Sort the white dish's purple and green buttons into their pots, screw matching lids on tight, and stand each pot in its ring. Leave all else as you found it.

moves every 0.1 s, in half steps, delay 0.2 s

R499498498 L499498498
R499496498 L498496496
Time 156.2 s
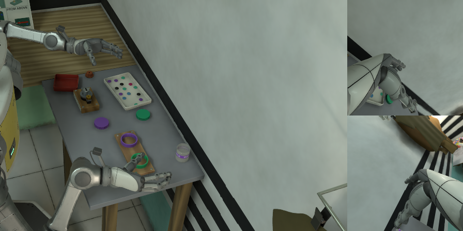C542 R523796517571507570570503429104t509490633i525612635m507613635r489613631e434866470 L471783641566503425425501434104t509510633i525388635m506387635r489387631e337793684

R497488499e500490500 L497488497e500492500
R497478497e498480501 L497478499e500484500
R497470497e497470499 L497468499e502474499
R499462498e500462500 L498460496e503462501
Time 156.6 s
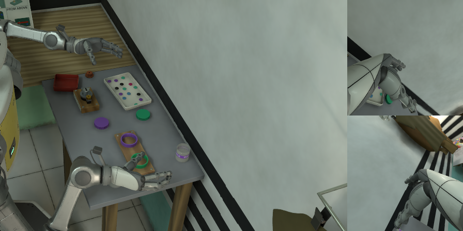C542 R523794518571507570570503429104t509490633i525612635m507613635r489613631e434865470 L471782641566503425425501434104t509510633i525388635m506387635r489387631e337792684

R499452498e505456502 L498452496e501452502
R499446498e511454504 L499444498e502444504
R497448497e508456503 L497446499e501448502
R497456497e503458501 L497454497e501458502
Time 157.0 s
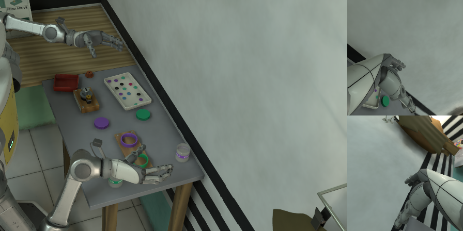C542 R523785518571507570570503429104t509490633i525612635m507613635r489613631e435857470 L471773641566503425425500434104t509510633i525388635m506387635r489387631e337783684

R499462498e497462499 L498462496e502466499
R499460498e498460501 L499460498e503464501
R497458499e500458500 L499456498e500460500
R497456497e500458500 L497456497e500458500
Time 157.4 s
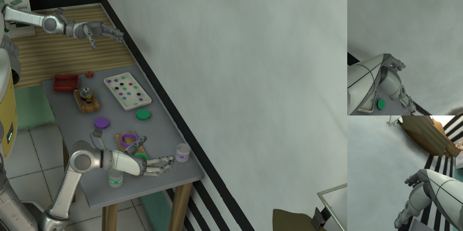C542 R523775518571508570570503429104t509490633i525612635m507613635r489613631e436848470 L471763641566503425425500434104t509510633i525388635m506387635r489387631e337773684

R498458496e498460501 L497458497e500462500
R499458498e500460500 L498458496e503460501
R499460498e498460501 L498458496e503462501
R497458497e498460501 L498458496e502462499
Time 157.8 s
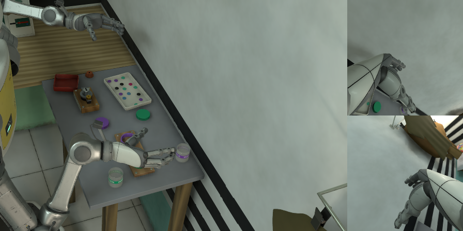C542 R523766517571507570570503429104t509490633i525612635m507613635r489613631e435838470 L471754641566503425425501434104t509510633i525388635m506387635r489387631e337764684

R497456497e500458500 L497456499e500460500
R497456499e500458500 L497454499e500458500
R499456498e503458501 L498454496e503456501
R498458496e501460502 L498456496e503460501
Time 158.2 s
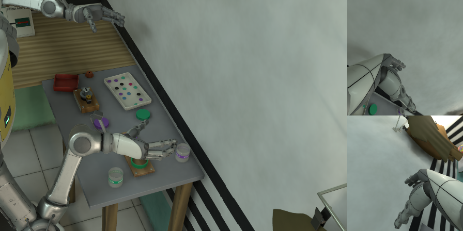C542 R523757518571507570570503429104t509490633i525612635m507613635r489613631e435829470 L471744641566503425425500434104t509510633i525388635m506387635r489387631e337755684

R498460496e498460501 L497460497e502464499
R497458499e500458500 L497458497e500462500
R497456499e500458500 L497456497e503460501
R498456496e500458500 L499456498e503460501
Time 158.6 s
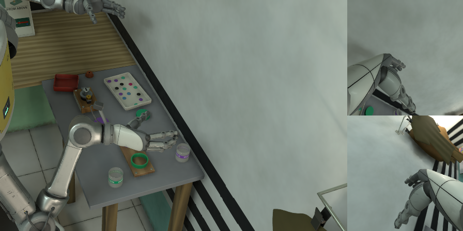C542 R523748518571508570570503429104t509490633i525612635m507613635r489613631e435820471 L471735641566503425425500434104t509510633i525388635m506387635r489387631e337746684

R498460496e497460499 L499460498e503464501
R497468497e490464498 L498466496e501472497
R497478497e488472499 L497476497e501482497
R497486499e495484498 L497486497
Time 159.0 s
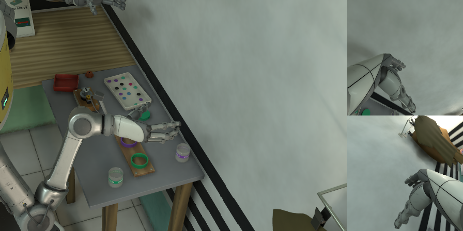C542 R523739518571507570570503429104t509490633i525612635m507613635r489613631e435811470 L472727641566503425425500434104t509510633i525388635m506387635r489387631e337737684

R499494498e502496499
L499496498
hold
R497496497
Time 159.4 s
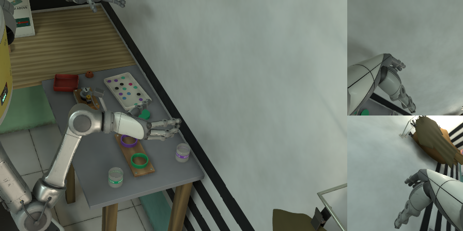C542 R523737518571508570570503429104t509490633i525612635m507613635r489613631e433807470 L471725641566503425425500434104t509510633i525388635m506387635r489387631e337734684

hold
Lm500501500
Li497500500m499516499r500509501
Li494500500m498543486r499540495
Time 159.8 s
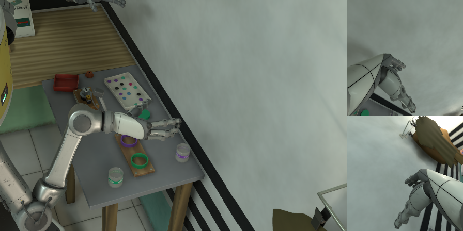C542 R523737517571507570570503429104t509490633i525612635m507613635r489613631e434807470 L471725641566503425425501434104t509510633i525388635m506387635r489387631e337734684

Li493500500m500558461r500566467
Li494500500m501546449r500556446
Lm502521461r502527451
Lr501505474
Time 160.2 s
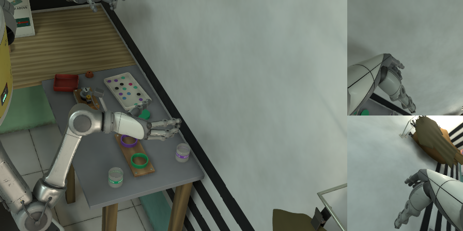C542 R523737518571508570570503429104t509490633i525612635m507613635r489613631e434807470 L472725641566503425425500434079t509510633i518388634m505442609r487444613e337734684

Lm500501495r501500490
Lr500500495
hold
hold
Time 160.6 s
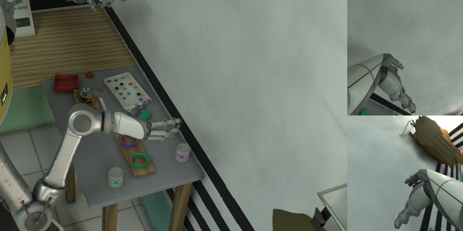C542 R523737518571507570570503429104t509490633i525612635m507613635r489613631e434807470 L472725641566503425425500434073t509510633i516388634m506453581r489457573e337734684

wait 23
R496516486489498509500 L500492504485498500500t500497501i500505502
R495534474476496519500 L499486513467494499500t501494501i500509502
R494548466473494523500 L501482522451492497500t501491501i500512501
R493556459473494523500e498484431 L501480528436492498500t502490500i500512500
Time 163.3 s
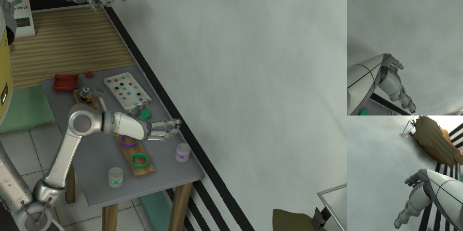C542 R523739517570512570571502429104t509490633i525612635m507613635r489613631e434807468 L472724642566499425425497434073t509510633i516389634m506453581r489457571e337735684

R493560459471494524500e495482428 L500480535429492496500t502491500i500509499
R493562459471494524500e493480435 L499484538428494495500t502491498i500508495
R493562459471494524500 L498488540430494494500t502491495i500509492
R495562459471494524500 L496490541429496492500t502490492i500509490
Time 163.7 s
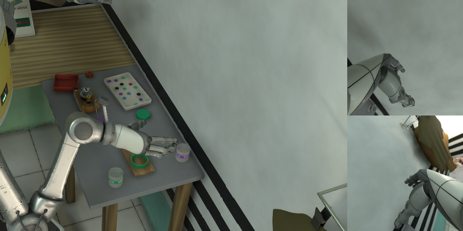C542 R522752509563538568574500432104t509490633i525612635m507613635r489613631e434803454 L472719649570466437428469438053t511498634i516404636m506453581r489457571e337743682

R496562460471494524500 L495494539429498492500t502490490i500510492
R494562461471494524500 L495496539428500490500t502490493i501510496
R494564461471494524500e497476453 L493500540430500489500t502490496i501510499
R494564461471494524500e498474455 L493504540429500487500t501492499i501510500
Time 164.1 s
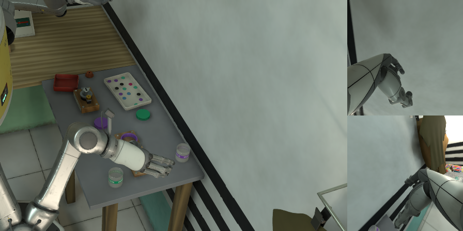C542 R520767500551562560577499436104t509490633i525612635m507613635r489613631e432800442 L472716659568435466427444460034t514485626i516417625m506453581r489457571e338757677

R496558465473496523500e506474464 L493506540429502487500i501505500
R498548470475496522500e513478475 L493510540432502488500t501496500i501505500
R498526481484496514500 L494516542432502488500t501496500i501505500
R497506493493498505500 L494520542431502487500t501496500
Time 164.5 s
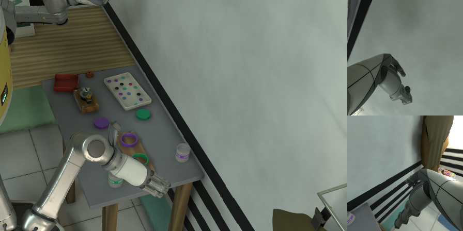C542 R519782492536581546579500439104t509490633i525612635m507613635r489613631e431795433 L471716670562422505422438494018t515475623i518428624m506453580r489457571e341771670

R497498499 L496524541431502487500t501495500
L497528538431502487500t501495500
L496532537431502487500t500498499i500503499
L496536537432502488500t501494498i501507497m500500498r500499498
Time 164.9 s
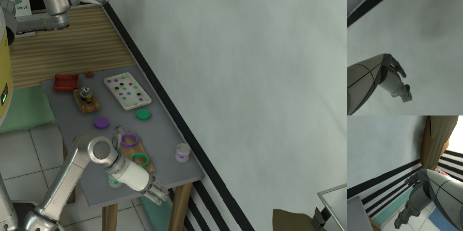C542 R519786489530586541581500441104t509490633i525612635m507613635r489613631e432793431 L470721682555429544417451526011t516470622i519432624m506453580r489457571e346781664

L497540534433502488500t500499500i500501500m500499500r500499500e528540468
L498542531433500486500t500499501i499498501
L499544529433498486500m500500501r500500501
L500548526433498488500
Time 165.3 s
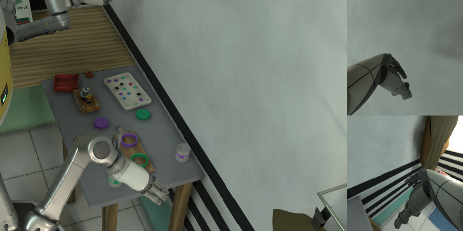C542 R519786489530586540581500441104t509490633i525612635m507613635r489613631e432793431 L470731691551456574414479546004t517465621i519437622m506453579r489456570e351790657

L499552522433496488500
L498554520433496488500
L500556515433494488500
L500558511433494488500
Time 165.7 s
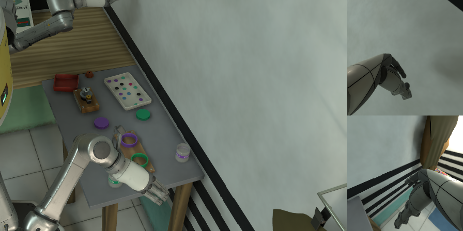C542 R519786489530586541581500441104t509490633i525612635m507613635r489613631e432793431 L470743698547493588413513547006t517466623i518433624m507453580r489456571e358798650

L501560506434492489500
L499560503434490489500e546528465
L500560500434490489500e549526463
L500562496435488491500e548522464
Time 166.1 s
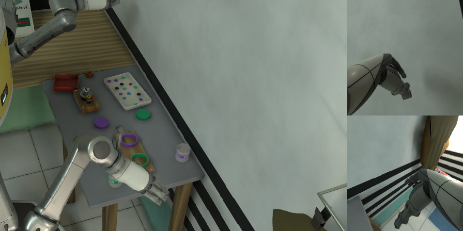C542 R519786489530586541581500441104t509490633i525612635m507613635r489613631e432793431 L471758701544534583414541529006t517466623i518433624m507453580r489456571e365804642

L499564492435486491500e545520463
L499562487435486491500e545518463
L499560483436484493500e548516464
L499560478437482495500e548514464
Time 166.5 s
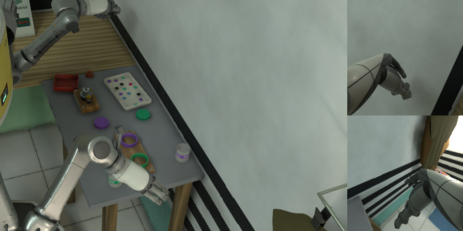C542 R519786489530586541581500441104t509490633i525612635m507613635r489613631e432793431 L471774699542567561416555497006t517466623i518433624m507453580r489456571e374810634

L500560474437482495500e528510475
L498558470435480496500e506504489
L495558469436478498500e492500497
L496556465438478499500e487500501
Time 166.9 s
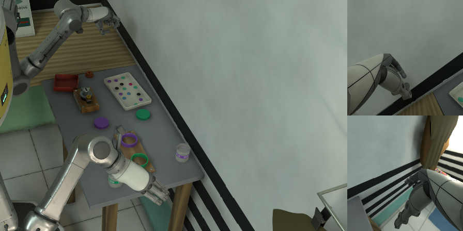C542 R519786489530586541581500441104t509490633i525612635m507613635r489613631e432793431 L472789693540587528422549461006t517466623i518433624m507453580r489456571e382813626

L497554462437476501500e488500499
L496552460440476502500e486498502
L496540467451480504500e490500498
L495528474467486504500e494500501
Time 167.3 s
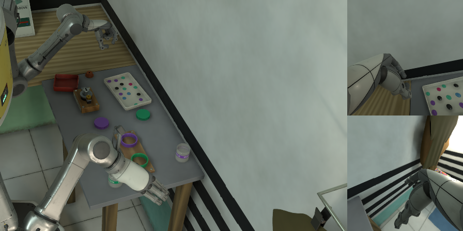C542 R519786489530586541581500441104t509490633i525612635m507613635r489613631e432793431 L471802684540591490432522430006t517466623i518433624m507453580r489456571e380813625

R497498499 L498512486481492502500e496500502
hold
hold
hold
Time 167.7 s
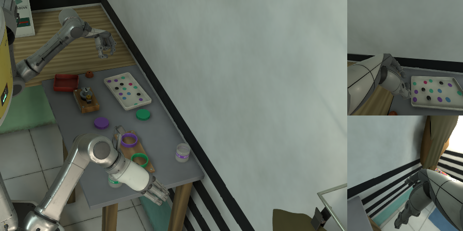C542 R519786489530586541581500441104t509490633i525612635m507613635r489613631e432793431 L471809678540587471441500419006t517466623i518433624m507453580r489456571e378813625

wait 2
R496498500 L496498500
hold
R497498499
hold
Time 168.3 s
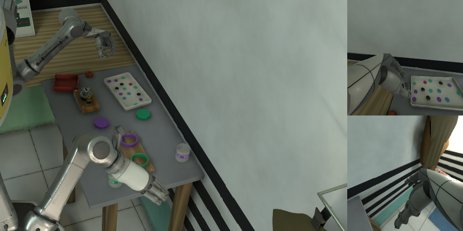C542 R518786489530586541581500441104t509490633i525612635m507613635r489613631e432793431 L471809678540587470441500419006t517466623i518433624m507453580r489456571e378813625

hold
L511502486e495498504
L526510474500498500500e492498501
L534532463e489500494
L540552456500498500500e485502487
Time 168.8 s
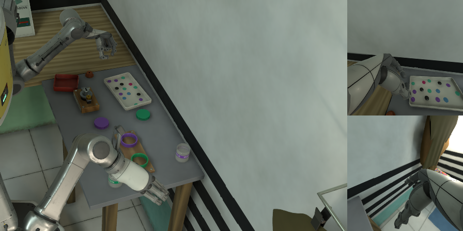C542 R518786489530586541581500441104t509490633i525612635m507613635r489613631e432793431 L472809676540587470441500419006t517466623i518433624m507453580r489456571e377813626

L540562456e483502490
L537562460501498497500e484500494
L528556468501496497500e488500497
L518546477e495502489
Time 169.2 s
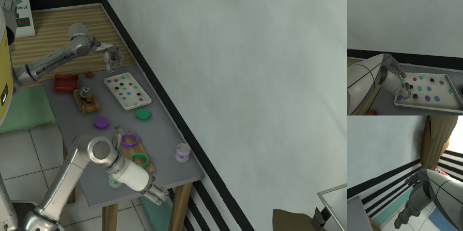C542 R518786489530586541581500441104t509490633i525612635m507613635r489613631e432793431 L481821667540587471442500419006t517466623i518433624m507453580r489456571e374813624

L508526488
hold
L498500501
hold
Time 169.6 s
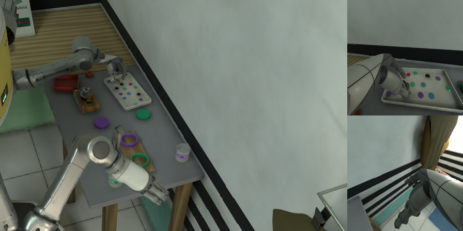C542 R518786489530586541581500441104t509490633i525612635m507613635r489613631e432793431 L485829663542587472443501418006t517466623i518433624m507453580r489456571e372813622

L500500500
L512508493
L523520483e514502503
L521528484e505498515
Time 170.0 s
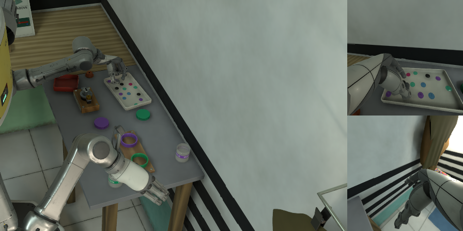C542 R518786489530586541581500441104t509490633i525612635m507613635r489613631e432793431 L486830663542586472443501418006t517466623i518433624m507453580r489456571e372813622

L514530492500500500500e501498508
L505526496e501500497
L499520498
hold
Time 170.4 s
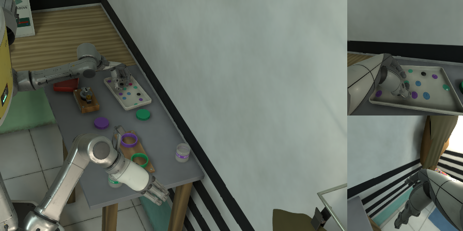C542 R518786489530586541581500441104t509490633i525612635m507613635r489613631e432793431 L490836660541587472443500418006t517466623i518433624m507453580r489456571e374813623

hold
hold
hold
hold
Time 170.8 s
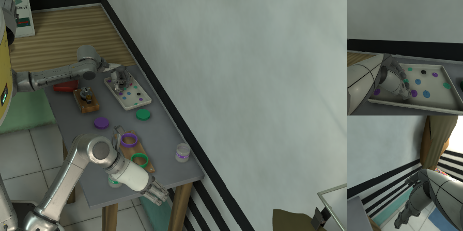C542 R518786489530586541581500441104t509490633i525612635m507613635r489613631e432793431 L490837660542586472443501418006t517465622i518433624m507453580r489456571e374813622

L498500501t500498500i500502500
L498496501t501495500i501505500
L500494500
Lt501495500i501505500
L497498499t500499499i500502499
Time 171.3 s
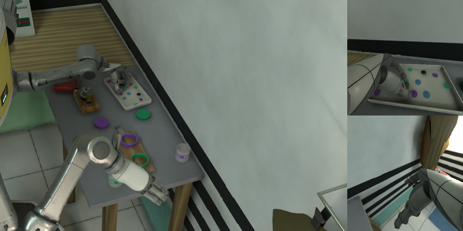C542 R518786489530586541581500441104t509490633i525612635m507613635r489613631e432793431 L490837660541587472443500418002t517463622i519436624m507453580r489456571e374813623

L497498499t500496498i500505497m500500498r500500498
L497492499m500500496r500500497
L498484501t501494498r500500497
L498474501m500500497r500500497
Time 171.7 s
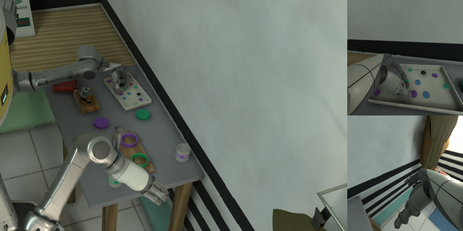C542 R518786489530586541581500441104t509490633i525612635m507613635r489613631e432793431 L490837660541587472443500418001t518462622i519437624m507453579r489456570e374813623

L498466501m500500497r500500497
L497462499m500500497r500500497
L497462499m500500497r500499497
L500474500
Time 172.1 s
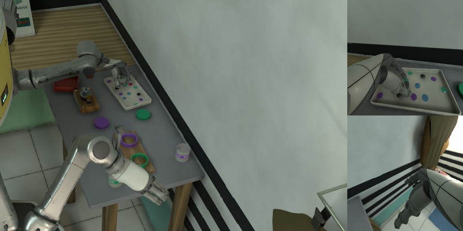C542 R518786489530586541581500441104t509490633i525612635m507613635r489613631e432793431 L490831660542587472443500418001t518462622i519437624m507453574r489456566e374813624

L500490500i501505498m500499498r500499498
Lm500499498r500499498
Lm500499498
L498496496
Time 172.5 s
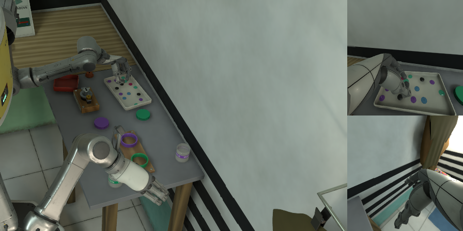C542 R518786489530586541581500441104t509490633i525612635m507613635r489613631e432793431 L490827660542587472443500418001t518462622i519437624m507453571r489455563e376813626

L498484475500502500500
L499474448500504500500
L500478421500504500500e497502484
L501488403500504500500e491502484
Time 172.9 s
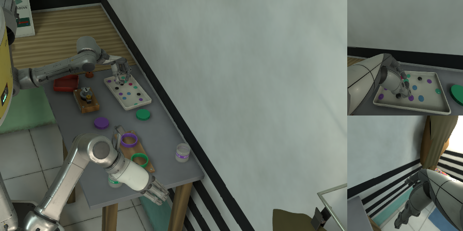C542 R518786489530586541581500441104t509490633i525612635m507613635r489613631e432793431 L490825656541587471443500418002t518462622i519437624m507452570r489454562e376813625

L500494395500506500500e489502485
L500496395e492502491
L500498395498506501500e496500500
L500498395498506501500e502502490
